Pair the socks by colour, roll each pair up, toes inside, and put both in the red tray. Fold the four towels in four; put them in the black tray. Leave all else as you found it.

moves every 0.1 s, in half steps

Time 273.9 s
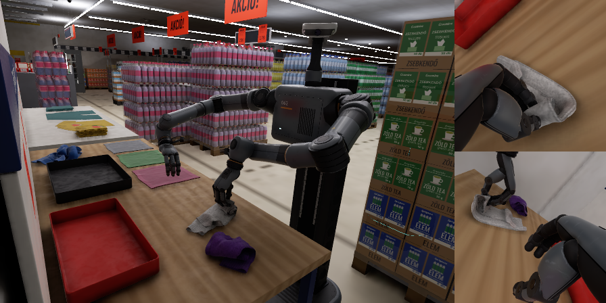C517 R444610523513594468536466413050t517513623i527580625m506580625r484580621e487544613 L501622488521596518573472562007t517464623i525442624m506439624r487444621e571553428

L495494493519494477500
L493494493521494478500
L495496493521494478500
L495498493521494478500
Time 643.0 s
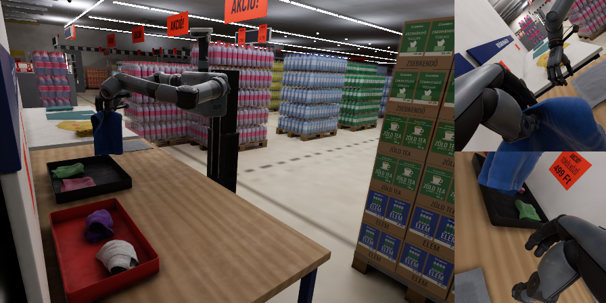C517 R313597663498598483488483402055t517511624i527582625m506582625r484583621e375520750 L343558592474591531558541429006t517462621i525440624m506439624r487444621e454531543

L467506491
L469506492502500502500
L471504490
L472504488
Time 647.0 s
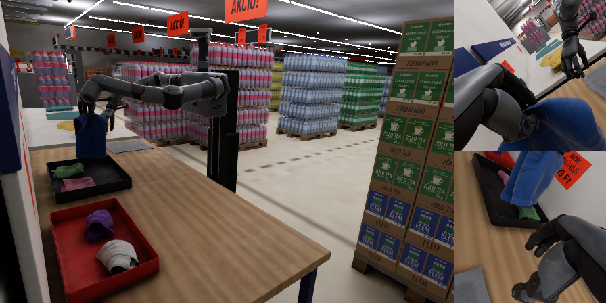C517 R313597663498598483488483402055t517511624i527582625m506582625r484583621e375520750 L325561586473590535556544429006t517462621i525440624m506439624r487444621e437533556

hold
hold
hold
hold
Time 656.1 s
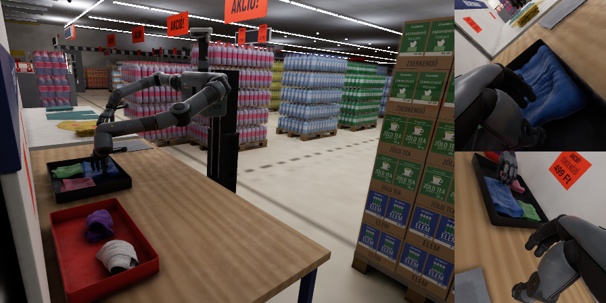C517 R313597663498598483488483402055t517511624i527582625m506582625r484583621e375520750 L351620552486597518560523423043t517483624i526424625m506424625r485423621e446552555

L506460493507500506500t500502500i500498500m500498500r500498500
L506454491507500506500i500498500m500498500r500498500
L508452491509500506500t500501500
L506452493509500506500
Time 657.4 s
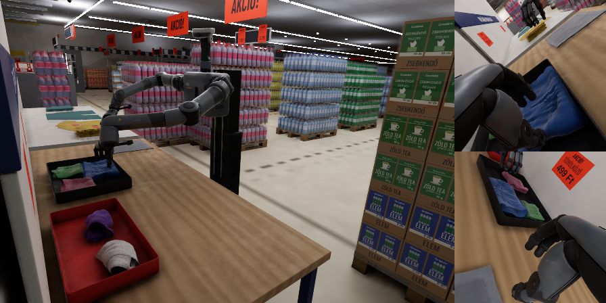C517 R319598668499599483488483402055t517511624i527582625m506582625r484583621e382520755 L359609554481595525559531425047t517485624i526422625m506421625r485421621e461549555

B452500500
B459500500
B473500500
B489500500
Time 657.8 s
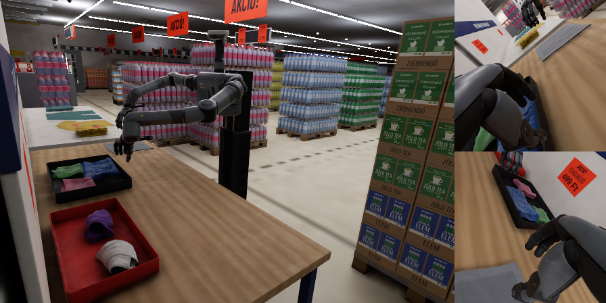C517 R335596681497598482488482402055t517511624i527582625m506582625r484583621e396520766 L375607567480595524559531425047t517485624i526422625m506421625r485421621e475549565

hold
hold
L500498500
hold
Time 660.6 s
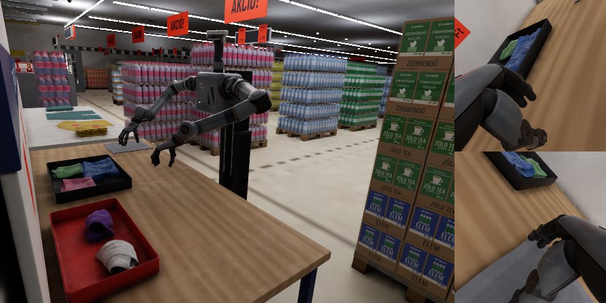C517 R342622677498600496444496417096t516490623i529603624m506604625r482604621e400537768 L425613561488599501599512492046t517485624i526422625m506422625r485422621e537534557

R504512499502522500500e518538504 L540516504500474492500
R504510499502518498500e516536501 L534512503499474494500
R504510501502516498500e514532501 L530512504499474494500
R504508499502514500500 L529512506499476494500
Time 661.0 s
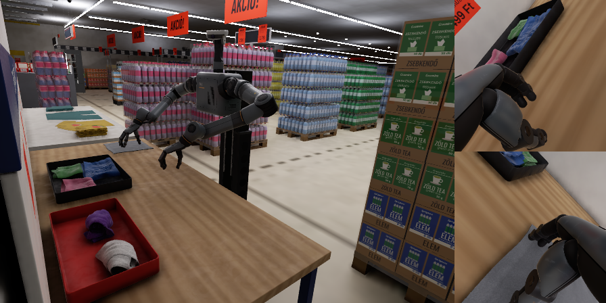C517 R343624677498600498432497427096t517488622i529605624m506607625r482607621e403545769 L433616561493600499599507512046t517485624i526422625m506422625r485422621e545538560

R504508499502514500500 L528510504501476494500
R502506500500514500500 L525510505501476494500
R502506500500514500500 L522512504501476494500
R502506500500512500500 L519512506501478494500
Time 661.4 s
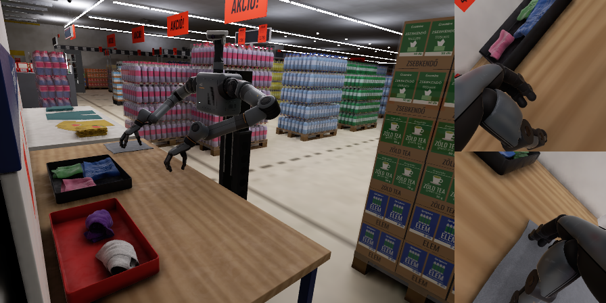C517 R343626677498600499424498435096t517488622i529605624m506607625r482607621e406550768 L439618562498600499595503530046t517485624i526422625m506422625r485422621e549541563

R502504500500510498500 L515510507501480494500
R502502500 L509506504500486498500
hold
hold
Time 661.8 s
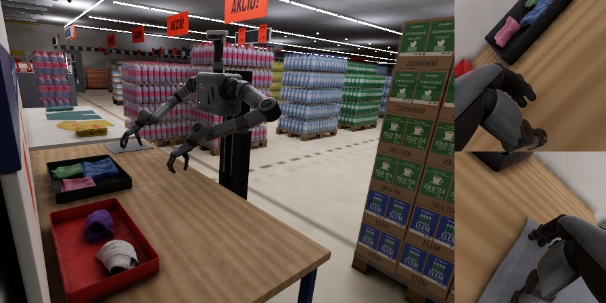C517 R344626677499600499421498438096t517487622i529605624m506607625r482607621e407552768 L441620563500600500592501540046t517485624i526422625m506422625r485422621e550543565

hold
R500506500
R500514500
R500516500
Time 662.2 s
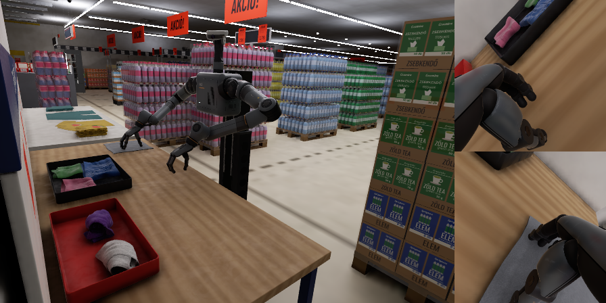C517 R344628677499600499422498438096t517487622i529605624m506607625r482607621e407553768 L441620563500600500592501540046t517485624i526422625m506422625r485422621e550543565

R500514500
R500514500
R500514500
R500508500
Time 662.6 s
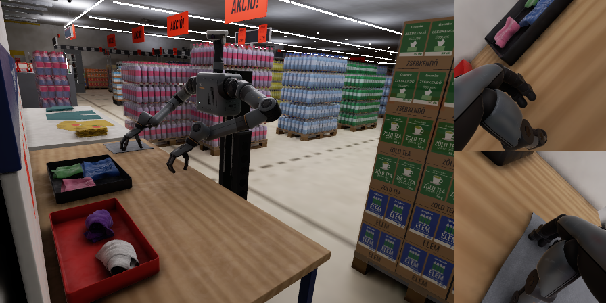C517 R344631677499600499422498438096t517487622i529605624m506607625r482607621e408556767 L441620563500600500592501539046t517485624i526422625m506422625r485422621e550543565

hold
hold
R503504496t499500500i500502499
R506502491i500503499m500501499
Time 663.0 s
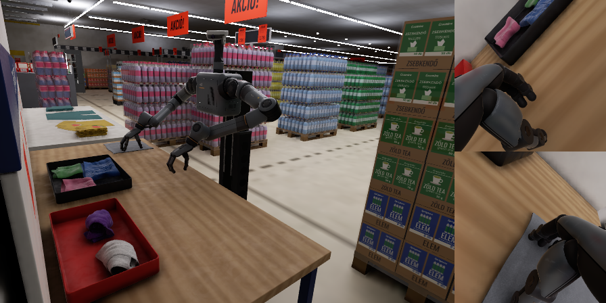C517 R344631677498600499422498438096t517487622i529604624m506607625r482607621e408556767 L441620563500600500592501539046t517485624i526422625m506422625r485422621e550543565

R511502486
R514502482
R515502479t501500500i500502499
R517502475
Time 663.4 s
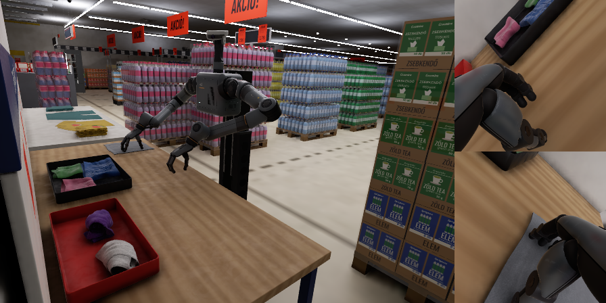C517 R347631673499600499422498438096t516487622i529606623m506608624r482607621e408558765 L441620563500600500592501539046t517485624i526422625m506422625r485422621e550543565

R520502471
R523502468500500500500m500499501
R526502464t501500500
R528502461
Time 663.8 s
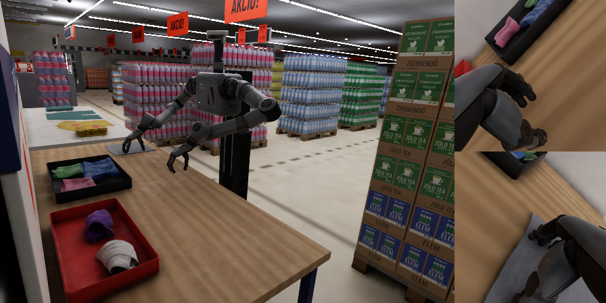C517 R352631666498600499421498438096t516487622i529605624m506607625r482607621e409563762 L441620563500600499592501539046t517485624i526422625m506422625r485422621e550543565

R531502457
R534502454t501500500i500504498
R537502450
R537502450t502501500e498526469
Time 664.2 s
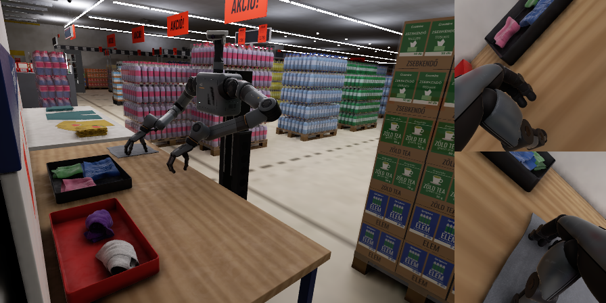C517 R359631655498600499421498438096t517487622i529605624m506607625r482607621e409570757 L441620563500600499592501539046t517485624i526422625m506422625r485422621e550543565

R525502468i500505498
R508502489
hold
Ri500502499
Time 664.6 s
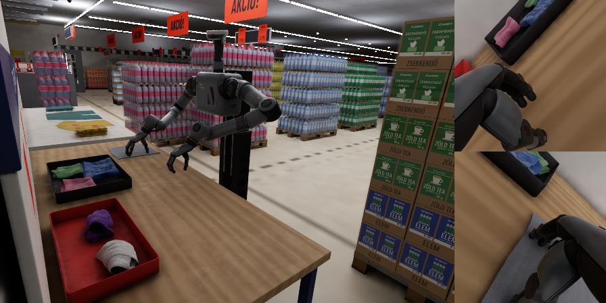C517 R361631653498600499421498438096t518487621i529607623m506607625r482607621e409572754 L441620563500600500592501539046t517485624i526422625m506422625r485422621e550543565

Rt500501500i500499500
Rt499502500
hold
Rt499503501i500503499
Rt500503501i500504498
Rt500504501i500505498
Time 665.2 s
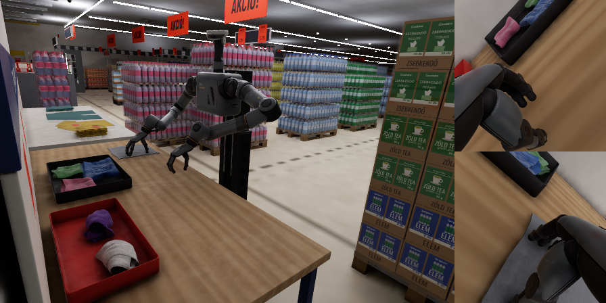C517 R361631653498600499421498438096t517490622i529604624m506607625r482607621e409572754 L441620563500600500592501539046t517485624i526422625m506422625r485422621e550543565

hold
Ri501505498m500499500
Rt500501500
hold
hold
Ri500501500
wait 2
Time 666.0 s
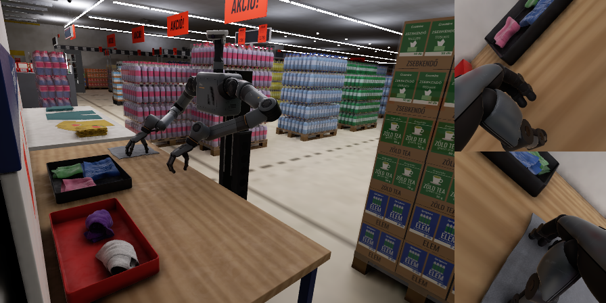C517 R361631653499600499421498438096t517491622i529606623m506607624r482607621e409572754 L441620563500600500592501539046t517485624i526422625m506422625r485422621e550543565

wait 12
Rm500498501
hold
hold
hold
hold
Rt501501500
Rm500499500
hold
hold
hold
hold
hold
hold
hold
Rt499500500
hold
Rm500499500
R503502496
R508502491
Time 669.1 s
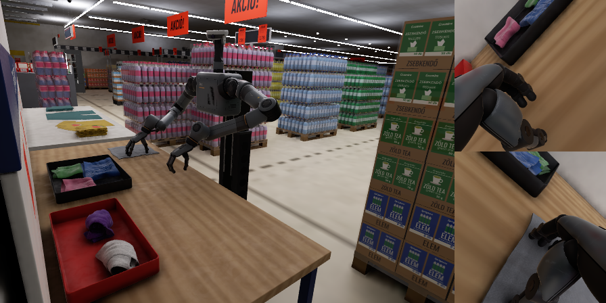C517 R362631652498600499421498438096t517491622i529607623m506607625r482607621e409572754 L441620563500600500592501539046t517485624i526422625m506422625r485422621e550543565

R511502484
R517502479t501500500
R520502473
R525500468
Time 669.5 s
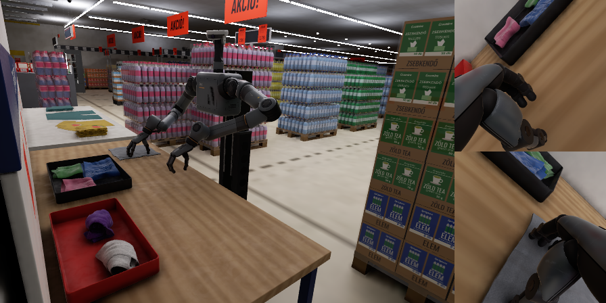C517 R365631647498600499421498438096t517491622i529607623m506607624r482607621e409575751 L441620563500600499592501539046t517485624i526422625m506422625r485422621e550543565

R530500461
R536502452
R542502445
R547500442e502528451
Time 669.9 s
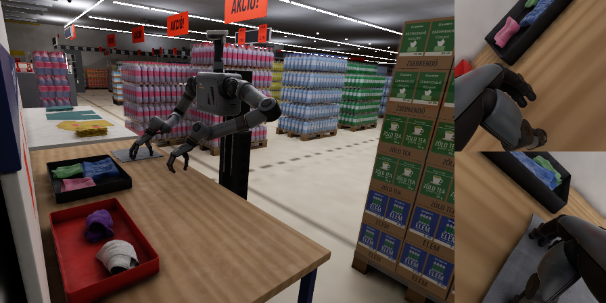C517 R374631637499600499421498438096t517491622i529607623m506607624r482607621e411581743 L441620563500600499592501539046t517485624i526422625m506422625r485422621e550543565

R549500439t501501500e501526447
R550502437e504526442
R550502437
R547502438
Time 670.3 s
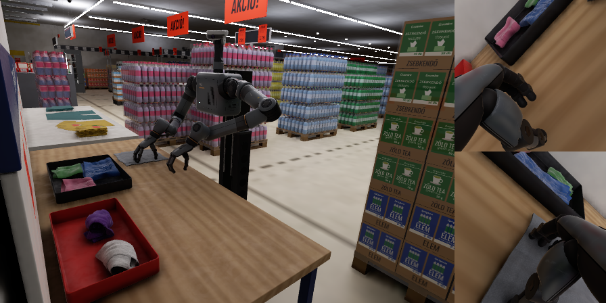C517 R385631623498600499421498438096t518492622i529607623m506607624r482607621e412586731 L441620563500600499592501540046t517485624i526422625m506422625r485422621e550543565

R547500440m500501500
R542500445m500501500
R536502454
R530502461
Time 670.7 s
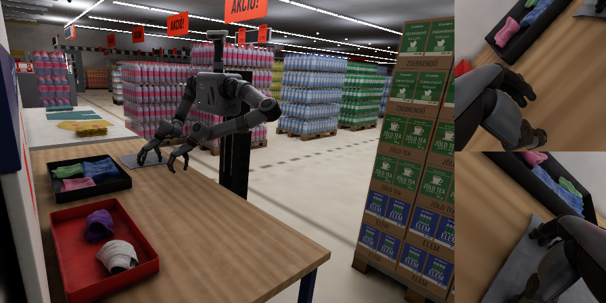C517 R393631612499600499421498438096t518492622i529607623m506608624r482607621e414590719 L441620563500600499592501539046t517485624i526422625m506422625r485422621e550543565

R525500468500500500500m500499500e503502468
R519500475e499500475
R514502480
R511502484
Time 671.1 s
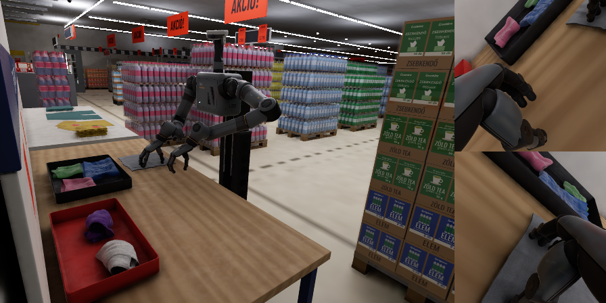C517 R397631607498600499421498438096t518492622i529607623m506607624r482607621e415591714 L441620563500600500592501539046t517485624i526422625m506422625r485422621e550543565

R508500489
hold
hold
hold
hold
Rm500499501
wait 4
R500500500t500505502i500498500m500495500r500497500
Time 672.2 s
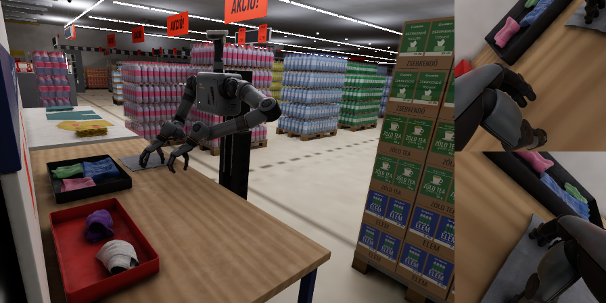C517 R398631606498600499421498438096t518492622i529607623m506607625r482607621e415591712 L441620563500600500592501539046t517485624i526422625m506422625r485422621e550543565

R500490500t500501501i500499501m500498500r500499500
R500480500t500504502i500496502m500494500r500496500
R500478500t499497501i500500501m500499500r500500499
R500480500t499498501i500497501m500498500r500497500
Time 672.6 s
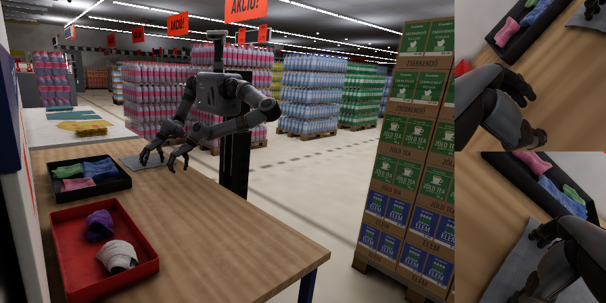C517 R398627606499600499421498438092t518494623i529604624m506602625r482604621e415591712 L441620563500600500592501539046t517485624i526422625m506422625r485422621e550543565

R499484506500498500500t499497500 L499500506
R495486515t500502500i500496500m500498499r500497500 L495502513
R490490531500496500500t500504501i500498501m500501500r500496500 L491502525
R487490542500494498500t500508502i500496501m500499500r501494500 L489502532
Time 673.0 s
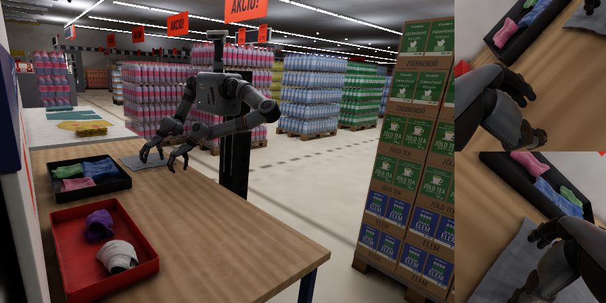C517 R397624609498600499423498437090t517494624i528600625m506601624r483601621e414590716 L440620566500600500592501540046t517485624i526422625m506422625r485422621e549545565

R486492550502492498500t499503500i500496500m500495500r500497500 L487502542e487522501
R482492556502490500500t500502500i500498500m500498500r500496500 L484504548e484528501
R484494560500490498500t500505501i500498500m500498500 L481504551e482538507
R483496562500492498500t500500499i500501499m500497500r500496500 L481504553e480544510
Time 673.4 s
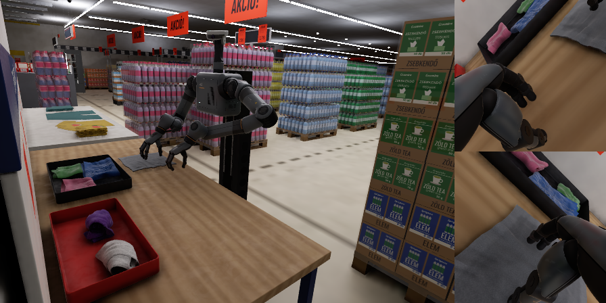C517 R394623621500600499427499432083t517498625i528598625m506599625r483596621e413588728 L437621576500600500592501540046t517485624i526422625m506422625r485422621e546552566

R484496560500492500500t500501499i499494499m500495500r500495500 L480504555
R486498556500492500500t500501499i499492499m500493500 L479506553
R488498549502492498500t500503499i499492499r500495500e493470554 L477504552
R489500545502492498500t500505500m500495500r500495500e494470550 L477504552
